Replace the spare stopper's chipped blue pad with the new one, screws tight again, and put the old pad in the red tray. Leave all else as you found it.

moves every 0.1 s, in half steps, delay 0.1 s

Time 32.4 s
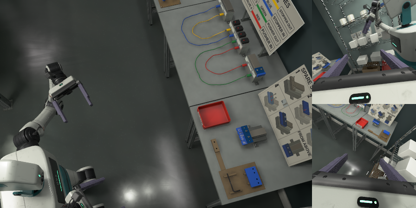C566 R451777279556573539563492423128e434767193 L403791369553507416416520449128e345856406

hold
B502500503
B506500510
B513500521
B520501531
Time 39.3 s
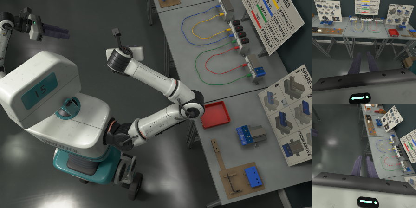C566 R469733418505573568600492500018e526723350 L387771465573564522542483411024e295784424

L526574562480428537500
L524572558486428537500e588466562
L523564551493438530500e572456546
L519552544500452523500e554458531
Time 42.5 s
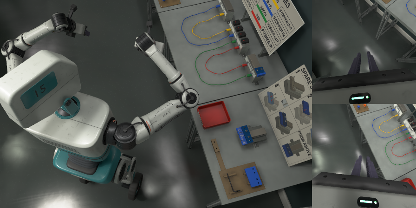C566 R491793457514588546596500471018e526771378 L397797488515588545595500469024e321771443

R503512500
R500502500
hold
R500500500
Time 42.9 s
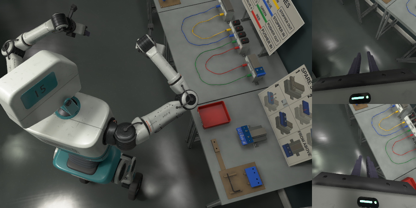C566 R492797457514588545595500470018e526774378 L397797487515588545595500469024e321772443

hold
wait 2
B501500496
B504500490
B508500482
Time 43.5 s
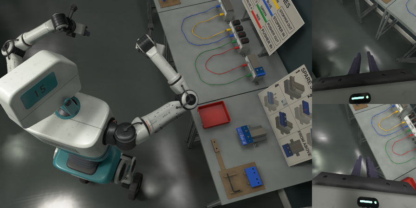C566 R492797457515588545595500469018e526774377 L397798488515588545595500469024e322772443

B511500475
L504502501 B514500468
R501500499 B516499462
B519499456
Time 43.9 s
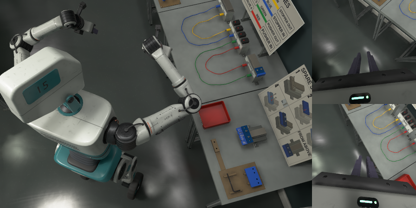C566 R502797454518588544593500462018e530774372 L410798492518588543593500462024e331772453

B522499450
B524499444
L503500500 B526498438
R501502499 B528498434
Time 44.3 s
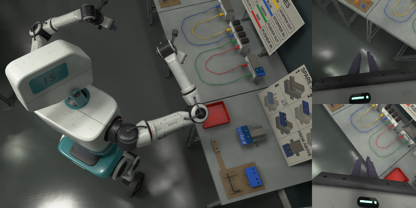C566 R522797446524588540586500448018e537774361 L437798498524588540586500448024e353772472

B529498431
R501500499 B531498427
B532498424
B533498422
